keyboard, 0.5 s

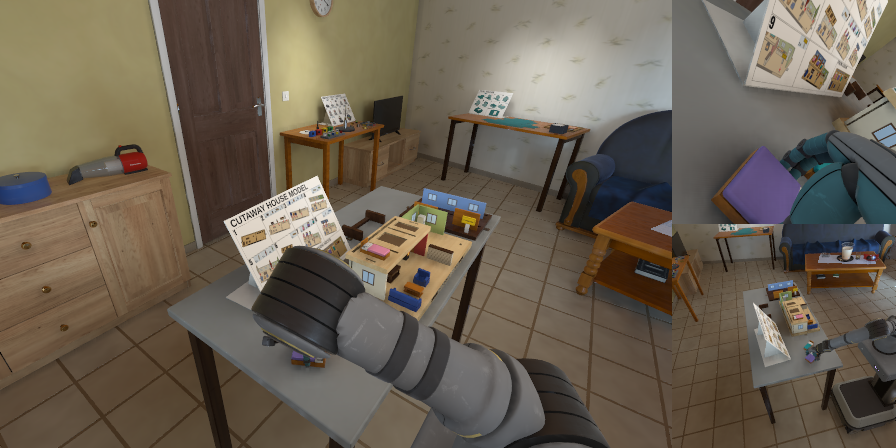R -48 633 572, 0 100 0, 10 0 99, 54, tips 13 5 104, 20 73 105, 5 71 105. Base. Camera 637, 1 46 89, 100 -2 0

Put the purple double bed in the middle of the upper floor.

> r14 w1 x18 thumb 1 22 -2 index -1 -10 -1 middle 0 -12 -2
